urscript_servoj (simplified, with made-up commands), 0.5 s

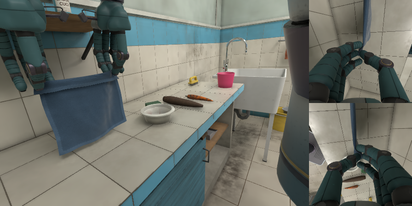R joints -66 75 -8 59 -3 54 24, 457 607 294, 11 15 -98, 75 63 18, 1, tips 0 -12 231, 37 -3 231, 0 17 236, -37 -3 230. L joints 89 12 19 113 2 25 -35, 276 810 291, 24 15 -96, -73 -62 -27, 1, tips 0 10 229, 37 -6 232, 0 -20 236, -37 -4 231. Torso joints 221. Camera -220 506 343, 95 -8 -31, -11 -99 -8
right: servoj([-1.1550, 1.3010, -0.1482, 1.0330, -0.0570, 0.9340, 0.4211])
right: rq_move(253)
right: set_thumb([0.000, -0.012, 0.231])
right: set_index([0.037, -0.003, 0.231])
right: set_middle([0.000, 0.017, 0.236])
right: set_ring([-0.037, -0.003, 0.230])
left: servoj([1.5474, 0.2022, 0.3258, 1.9650, 0.0284, 0.4352, -0.6112])
left: rq_move(254)
left: set_thumb([0.000, 0.010, 0.229])
left: set_index([0.037, -0.006, 0.232])
left: set_middle([0.000, -0.020, 0.236])
left: set_ring([-0.037, -0.004, 0.231])
set_torso([0.221])

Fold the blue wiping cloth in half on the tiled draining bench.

right: servoj([-1.1546, 1.3010, -0.1480, 1.0325, -0.0572, 0.9350, 0.4205])
right: rq_move(255)
right: set_thumb([0.000, 0.004, 0.222])
right: set_index([0.037, -0.004, 0.230])
right: set_middle([0.000, 0.000, 0.230])
left: servoj([1.5480, 0.2023, 0.3262, 1.9642, 0.0283, 0.4362, -0.6123])
left: rq_move(255)
left: set_thumb([0.000, -0.003, 0.223])
left: set_index([0.037, -0.003, 0.231])
left: set_middle([0.000, -0.003, 0.230])
